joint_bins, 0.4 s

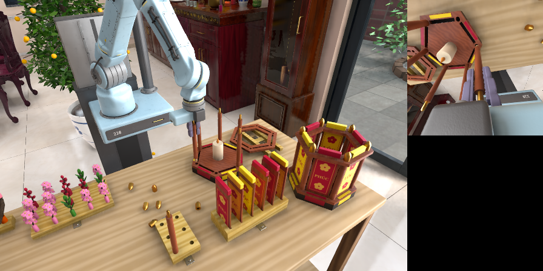R joints -22 31 -3 112 -9 42 7, 501 156 173, 0 0 -100, -1 -100 0, 13. Torso joints 524. Camera 1103 -141 615, -73 39 -57, 50 87 -4

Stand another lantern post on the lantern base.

127 129 128 130 129 125 130 1 128
